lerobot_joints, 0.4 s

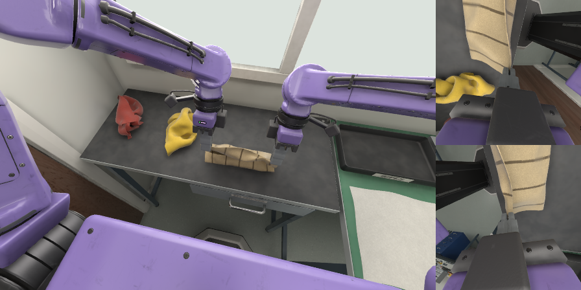R joints 126 32 57 111 -20 -93 0, 379 -97 909, -31 0 -95, 95 -2 -31, 3. L joints 150 12 33 112 3 -78 -29, 373 102 924, -31 1 -95, -95 1 31, 2. Torso joints 656. Base. Head 12 58. Camera 118 14 1357, 52 11 -85, 21 -98 0
{"right_j1.pos": 126.0, "right_j2.pos": 31.5, "right_j3.pos": 57.3, "right_j4.pos": 111.0, "right_j5.pos": -19.6, "right_j6.pos": -93.1, "right_j7.pos": -0.1, "right_grip.pos": 3, "left_j1.pos": 150.0, "left_j2.pos": 12.5, "left_j3.pos": 33.1, "left_j4.pos": 112.1, "left_j5.pos": 3.2, "left_j6.pos": -78.0, "left_j7.pos": -29.3, "left_grip.pos": 2, "t1.pos": 656.1, "forward.pos": 0.0, "left.pos": 0.0, "turn_left.pos": 0.0, "pan.pos": 12.1, "tilt.pos": 58.1}

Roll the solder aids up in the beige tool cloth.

{"right_j1.pos": 127.1, "right_j2.pos": 32.5, "right_j3.pos": 57.3, "right_j4.pos": 113.6, "right_j5.pos": -17.4, "right_j6.pos": -93.1, "right_j7.pos": 0.7, "right_grip.pos": 6, "left_j1.pos": 151.4, "left_j2.pos": 13.3, "left_j3.pos": 33.6, "left_j4.pos": 114.5, "left_j5.pos": 5.0, "left_j6.pos": -79.3, "left_j7.pos": -28.3, "left_grip.pos": 0, "t1.pos": 656.1, "forward.pos": 0.0, "left.pos": 0.0, "turn_left.pos": 0.0, "pan.pos": 12.0, "tilt.pos": 58.0}
